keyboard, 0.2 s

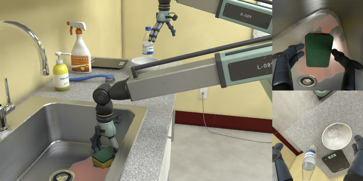R 143 299 1468, 1 100 0, -67 1 -74, 126, tips 0 -96 131, 12 95 133, -12 95 133. L -111 616 885, 0 100 0, 74 0 -67, 75, tips 0 46 145, 12 -45 147, -12 -45 147. Camera 1383, 0 37 93, 100 0 0

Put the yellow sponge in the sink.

L> d1 r26 x1
